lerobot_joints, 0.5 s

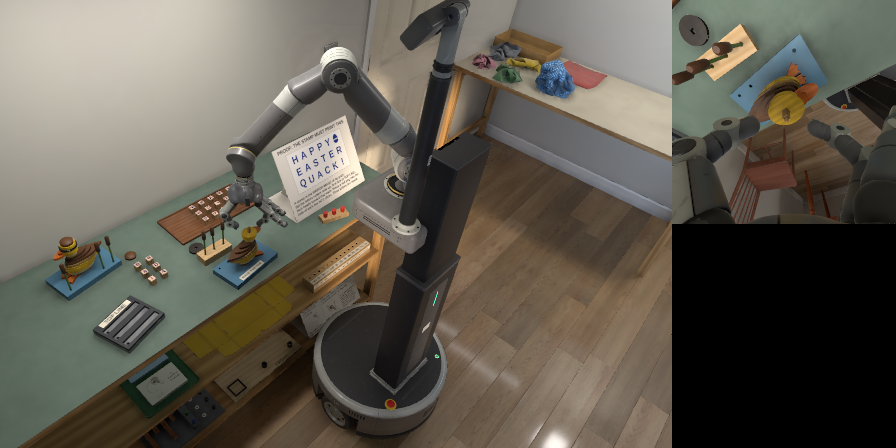R joints -46 36 1 106 -5 47 153, 399 402 1003, -9 4 -100, -55 -84 2, 56, tips 0 -41 164, 30 124 157, 0 39 167, -30 121 160. Torso joints 887. Base. Camera -641 1210 2202, 47 -58 -67, -73 -68 8
{"j1.pos": -46.3, "j2.pos": 35.9, "j3.pos": 1.1, "j4.pos": 105.8, "j5.pos": -5.4, "j6.pos": 46.8, "j7.pos": 152.9, "grip.pos": 37, "thumb_x.pos": 0.0, "thumb_y.pos": -41.1, "thumb_z.pos": 164.3, "index_x.pos": 30.3, "index_y.pos": 124.4, "index_z.pos": 157.3, "middle_x.pos": 0.0, "middle_y.pos": 38.7, "middle_z.pos": 166.7, "ring_x.pos": -30.3, "ring_y.pos": 121.1, "ring_z.pos": 160.3, "t1.pos": 886.8, "forward.pos": 0.0, "left.pos": 0.0, "turn_left.pos": 0.0}

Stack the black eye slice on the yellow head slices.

{"j1.pos": -45.8, "j2.pos": 36.1, "j3.pos": 5.0, "j4.pos": 100.3, "j5.pos": -20.2, "j6.pos": 51.4, "j7.pos": 132.7, "grip.pos": 37, "thumb_x.pos": 0.0, "thumb_y.pos": -41.6, "thumb_z.pos": 164.4, "index_x.pos": 30.3, "index_y.pos": 123.9, "index_z.pos": 157.8, "middle_x.pos": 0.0, "middle_y.pos": 38.6, "middle_z.pos": 166.8, "ring_x.pos": -30.3, "ring_y.pos": 123.6, "ring_z.pos": 157.7, "t1.pos": 886.3, "forward.pos": 0.2, "left.pos": 0.0, "turn_left.pos": 0.0}
